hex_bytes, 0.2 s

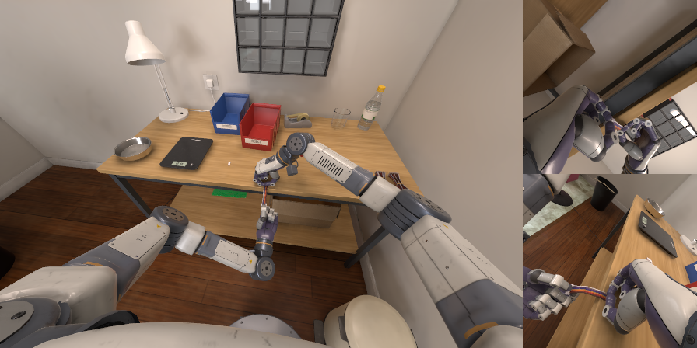R 14 513 442, -2 100 -4, -98 -1 18, 0, tips 17 40 105, 20 50 106, 6 45 63, -10 43 56, -22 42 51. L 14 544 386, 9 -75 66, -11 -67 -74, 0, tips 18 -39 105, 19 -52 107, 7 -45 63, -10 -43 56, -22 -41 51. Head 8 46. Camera 1249, 0 71 70, 100 0 0

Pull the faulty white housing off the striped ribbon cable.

800800800800800800FFB8008008008008008008008008008008008008008008007FD7AD8006347EB807FEE800800800800800800800800800800800800800800800800800
